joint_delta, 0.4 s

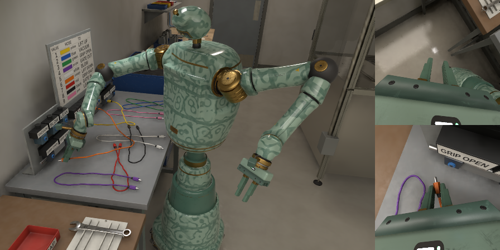R joints 78 33 -108 80 63 -62 98, 592 -225 54, 50 -10 -86, -18 -98 0, 16. L joints 50 128 -103 138 32 -14 57, 190 480 153, 50 0 -87, -1 -100 0, 25. Torso joints 422. Base. Camera 822 942 827, -55 -69 -47, -80 60 5

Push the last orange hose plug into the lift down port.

R619621532673692347492485 L500501501501500500500500
